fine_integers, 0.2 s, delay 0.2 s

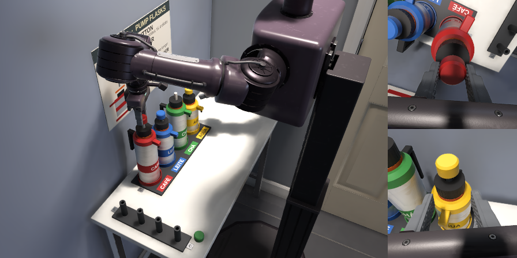R 423 -232 224, 84 24 -49, 28 -96 0, 50. L 483 132 326, 0 0 -100, -31 95 0, 34. Base. Camera -117 863 1111, 35 -65 -67, -88 -47 0
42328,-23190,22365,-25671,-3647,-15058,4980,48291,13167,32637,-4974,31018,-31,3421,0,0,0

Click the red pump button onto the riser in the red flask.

42227,-23203,22416,-25668,-3645,-15060,4980,48188,13210,30776,-4974,31021,-24,2481,-7,6,2
